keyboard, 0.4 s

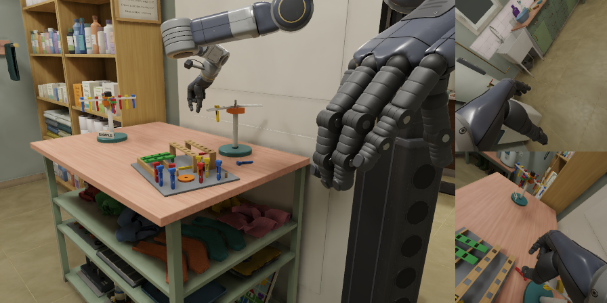R -129 209 1304, -6 100 -3, -60 -1 80, 17, tips 15 24 124, 15 69 126, 6 43 74, -10 41 66, -21 39 60. L 134 86 267, 0 100 0, 96 0 27, 96, tips 15 12 123, 21 -106 124, 4 -106 125, -13 -107 122, -28 -104 102. Base. Camera 1215, 0 28 96, 100 0 0

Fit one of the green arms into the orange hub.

R> a60 f61 s31 i1 q2 l2
